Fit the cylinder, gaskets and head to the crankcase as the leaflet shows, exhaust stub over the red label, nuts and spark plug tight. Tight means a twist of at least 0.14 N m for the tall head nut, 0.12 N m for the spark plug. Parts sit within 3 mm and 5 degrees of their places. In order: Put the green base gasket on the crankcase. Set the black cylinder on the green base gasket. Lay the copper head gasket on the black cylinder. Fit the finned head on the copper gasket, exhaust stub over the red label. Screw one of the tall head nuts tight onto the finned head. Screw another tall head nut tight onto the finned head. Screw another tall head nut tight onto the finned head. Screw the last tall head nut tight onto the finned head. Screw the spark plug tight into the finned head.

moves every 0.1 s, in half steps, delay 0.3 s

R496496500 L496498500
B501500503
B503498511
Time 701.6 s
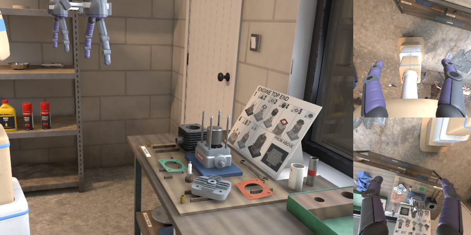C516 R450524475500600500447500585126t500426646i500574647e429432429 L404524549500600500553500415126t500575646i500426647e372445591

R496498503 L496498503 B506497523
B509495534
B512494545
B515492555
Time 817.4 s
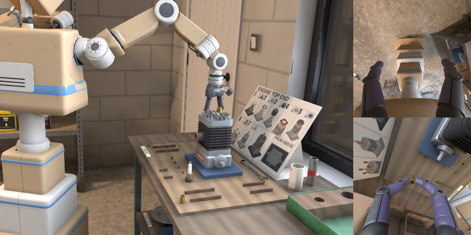C516 R542593590501600501431501428008t500488646i500512646e490493592 L380580651500600500598500482126t500575646i500426647e327502658

R471408411499384502500e486480481
R476418402499386502500
R483426395497386501500
R492446386497386501500
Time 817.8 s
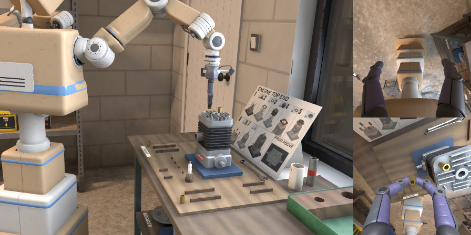C516 R536573574501600501503501400008t500488646i500512646e482483591 L380580651500600500598500482126t500575646i500426647e327502658

R498468383497390501500
R503504392499394502500
R505536409499400502500
R501552444497426501500e534542468
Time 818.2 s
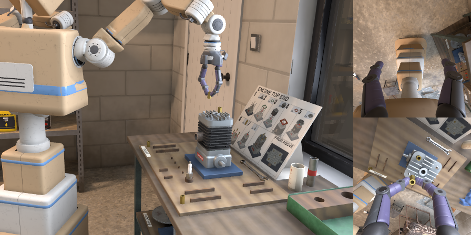C516 R533560552501600500574499433008t500488646i500512646e482481582 L380580651500600500598500482126t500575646i500426647e327502658

R499548477498458499500e522530501
R496528495498482499500
R496510498498494499500
hold
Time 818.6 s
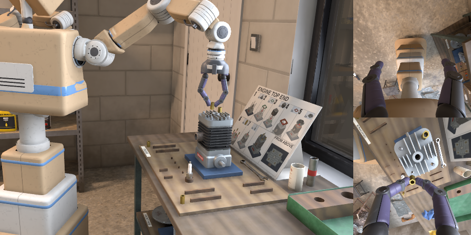C516 R534567537500600501599500487007t500488646i500512646e488488569 L380580651500600500598500482126t500575646i500426647e327502658

hold
hold
hold
R497498501
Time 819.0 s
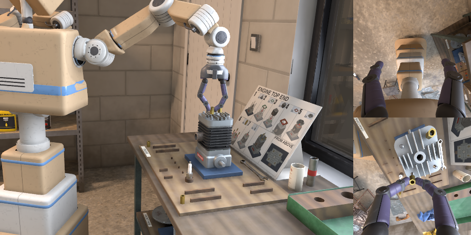C516 R534570536500600500600500492007t500488646i500512646e490490570 L380580651500600500598500482126t500575646i500426647e327502658

hold
R497498501
hold
hold
hold
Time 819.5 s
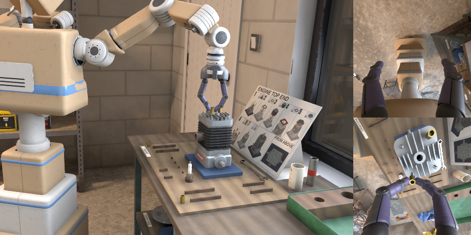C516 R535570537500600500600500492007t500488646i500512646e490490571 L380580651500600500598500482126t500575646i500426647e327502658

R496498498
R496502498
R496504498502500501500
R496508498
R496508498
R496510498
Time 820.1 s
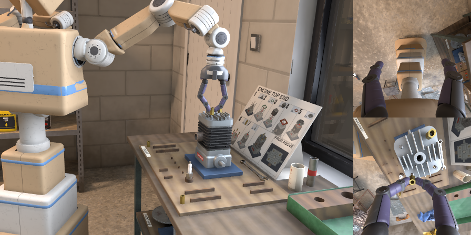C516 R534571537500600500600500492007t500488646i500512646e490491571 L380580651500600500598500482126t500575646i500426647e327502658

R497508501
R496506500
R496502498
R496500498
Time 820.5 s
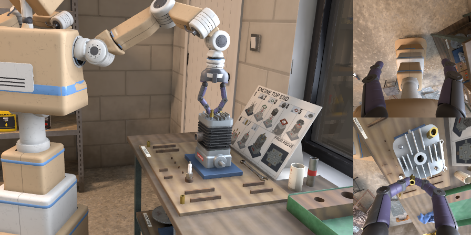C516 R534573537500600501600500492002t500491645i500509645e491492570 L380580651500600500598500482126t500575646i500426647e327502658

R496496500
hold
hold
hold
hold
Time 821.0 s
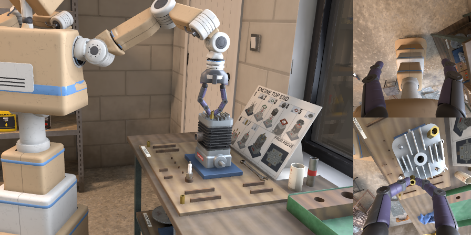C516 R534574537500600500600500492004t500490645i500511646e491492571 L380580651500600500598500482126t500575646i500426647e327502658

hold
R498498499498546499500
R498498499498594499500
R498498499500618500500
R498498499501618498500
R498498499501618498500
R498498499500618500500
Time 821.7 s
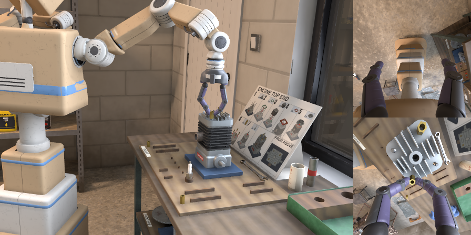C516 R535574537500600500592500461007t500488646i500512646e490490571 L380580651500600500598500482126t500575646i500426647e327502658

R498498499500618500500
R498498499500618500500
R498498499500616500500
R499498497501618498500
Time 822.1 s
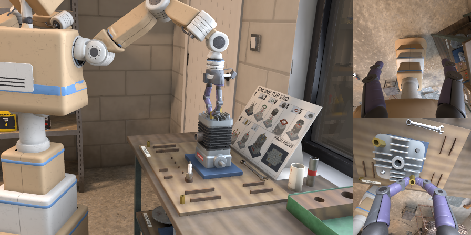C516 R535574537500600500532500405007t500488646i500512646e486486568 L380580651500600500598500482126t500575646i500426647e327502658

R497498496501620498500
R497498496500618500500
R497498496500618500500
R497498496500616500500
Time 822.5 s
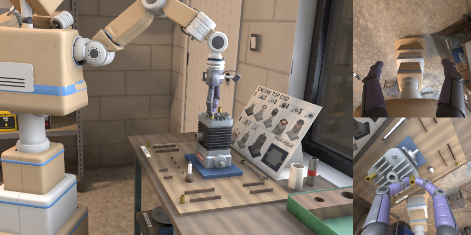C516 R535574537500600500451500413007t500488646i500512646e483483565 L380580651500600500598500482126t500575646i500426647e327502658

R497498496500620500500
R497498496500618500500
R496498498500618500500
R496498498500618500500
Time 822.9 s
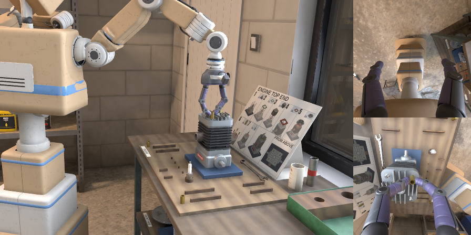C516 R535574537501600500402501479007t500488646i500512646e480481560 L380580651500600500598500482126t500575646i500426647e327502658

R496498498500616500500
R496498498500616500500
R496498498500620500500
R495498497500618500500
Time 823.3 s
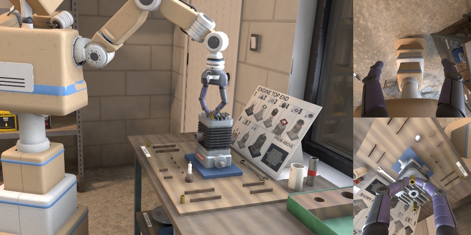C516 R535574537501600500420500559007t500488646i500512646e478481555 L380580651500600500598500482126t500575646i500426647e327502658

R496498498500618500500e502512483
R496498498500620500500
R496498498502620501500
R496498498502620501500
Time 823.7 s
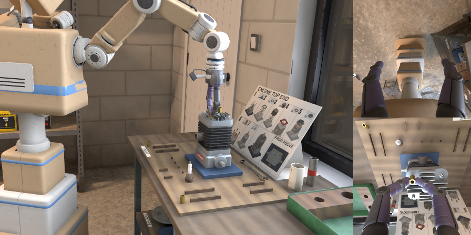C516 R535574537501600500489500599007t500488646i500512646e477482550 L380580651500600500598500482126t500575646i500426647e327502658

R496498500500618500500
R496498500500618500500e506516485
R496498500500618500500
R498498499500618500500
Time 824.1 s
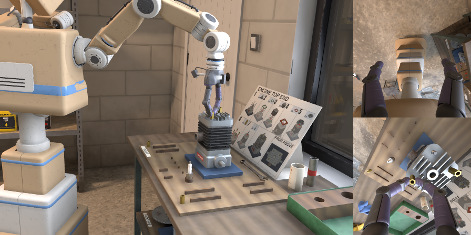C516 R535574537500600500576500566007t500488646i500512646e477486545 L380580651500600500598500482126t500575646i500426647e327502658

R498498499500618500500
R497498501501610498500
R498498499501572498500
R496498498500530500500
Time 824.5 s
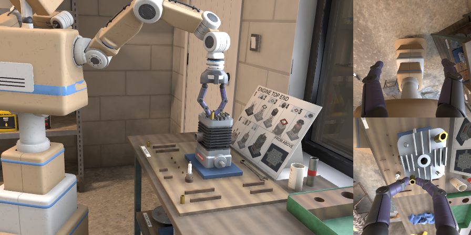C516 R535574537500600500599500488007t500488646i500512646e478490541 L380580651500600500598500482126t500575646i500426647e327502658

hold
hold
R496494498t500510496i500485494
R497492496500492500500t500503499i500495498
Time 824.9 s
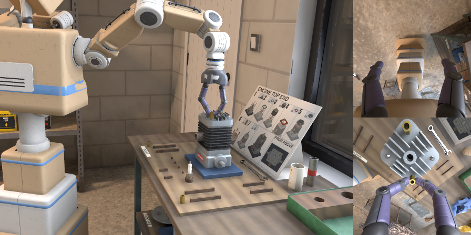C516 R535574537501600500585499448007t500488646i500512646e478492539 L380580651500600500598500482126t500575646i500426647e327502658

R497494496500454500500t500499500i500501500
R496494498500412500500t500497500i500503500
R496494498500386500500t500496500i500505500e498478524
R498496499500382500500
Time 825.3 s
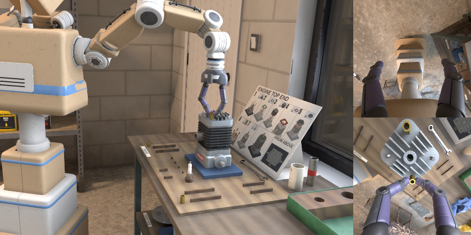C516 R535574537500600500586500449008t500488646i500512646e478491540 L380580651500600500598500482126t500575646i500426647e327502658

R498498499500380500500i500502500
R498498499500384500500t500499500
R496496498500380500500t500499500
R496496498500384500500i500501500
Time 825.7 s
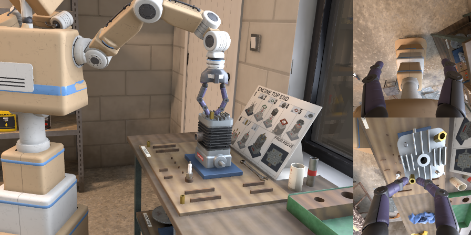C516 R535574537500600499598500518017t500483646i500517646e478487544 L380580651500600500598500482126t500575646i500426647e327502658

R496496498500384500500t500499500
R498498499500382500500
R496498498500380500500e505490528
R496498498500384500500
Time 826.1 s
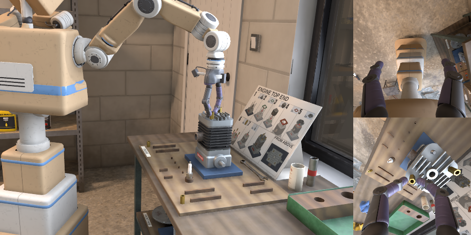C516 R535574537500600499552501585019t500482646i500518646e477484548 L380580651500600500598500482126t500575646i500426647e327502658

R496496498500384500500
R496496498500382500500
R496496498500382500500
R498496499502384501500
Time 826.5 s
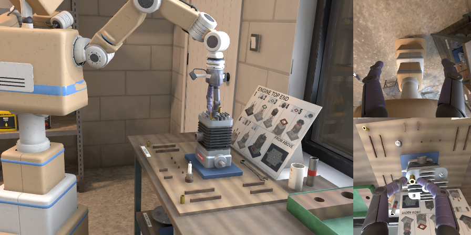C516 R535574537500600499472501596020t500481646i500518647e477481553 L380580651500600500598500482126t500575646i500426647e327502658

R498498499502384501500
R496498498500382500500
R496498498501384498500
R496496498501382498500
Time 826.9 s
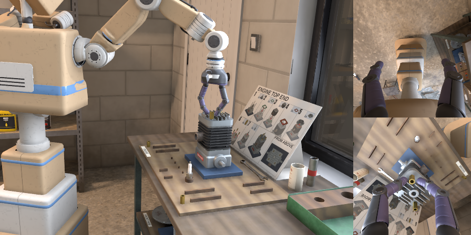C516 R535574537500600500410500544020t500481646i500518647e479481557 L380580651500600500598500482126t500575646i500426647e327502658

R498496499500384500500
R496496498500382500500
R496498498500382500500e521518521
R499498497501382498500
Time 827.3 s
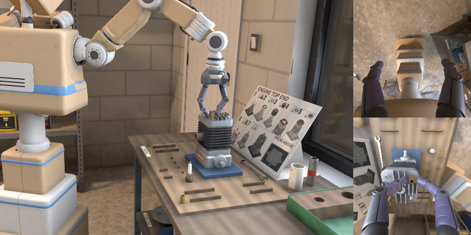C516 R535574537500600500408500462020t500481646i500518647e480481561 L380580651500600500598500482126t500575646i500426647e327502658

R498498499500382500500
R496496498500380500500
R496496498500384500500
R496496498502382501500
